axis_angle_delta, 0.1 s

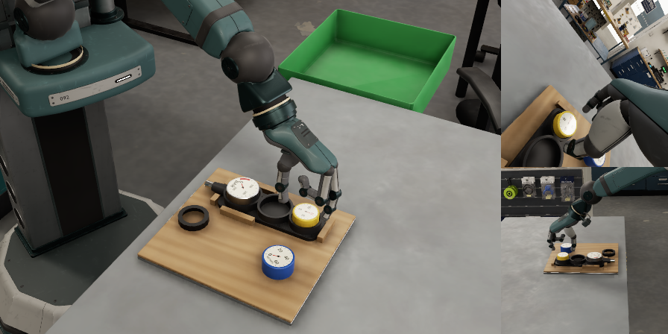R 728 123 69, 6 -14 -99, 93 37 0, 37, tips 15 11 124, 15 83 125, 7 43 73. Camera 1266 -374 726, -63 46 -63, 59 81 0

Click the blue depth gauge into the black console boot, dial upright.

position: 1.4 -3.0 0.2; rotation: -0.74 -0.30 0.60 6.4; gripper: 3.9; thumb: 0.0 -0.1 0.0; index: 0.0 0.1 0.0; middle: 0.0 0.0 0.1
